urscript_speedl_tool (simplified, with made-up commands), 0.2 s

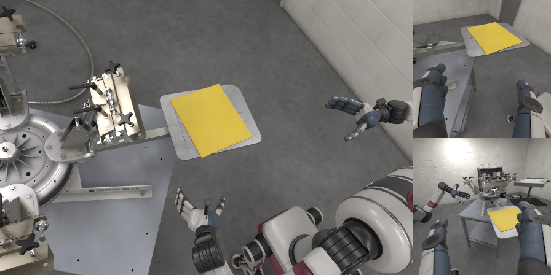R 637 838 585, -98 7 -21, -21 -1 98, 126, tips 0 -75 145, 23 74 147, 0 74 147, -23 74 147. L 159 981 312, -1 54 84, 100 4 -2, 126, tips 0 76 145, 23 -74 147, 0 -74 147, -23 -74 147. Camera 2042, 16 86 48, 98 -18 0

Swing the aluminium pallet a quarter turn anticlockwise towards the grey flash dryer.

right: speedl(in_tool([0.000, 0.000, 0.000, 0.00, 0.00, 0.00]), a=5)
right: rq_move(0)
right: set_thumb([0.000, 0.000, 0.000])
right: set_index([0.000, 0.000, 0.000])
right: set_middle([0.000, 0.000, 0.000])
right: set_ring([0.000, 0.000, 0.000])
left: speedl(in_tool([-0.097, -0.096, 0.186, -0.01, -0.37, -0.12]), a=5)
left: rq_move(0)
left: set_thumb([0.000, 0.000, 0.000])
left: set_index([0.000, 0.000, 0.000])
left: set_middle([0.000, 0.000, 0.000])
left: set_ring([0.000, 0.000, 0.000])
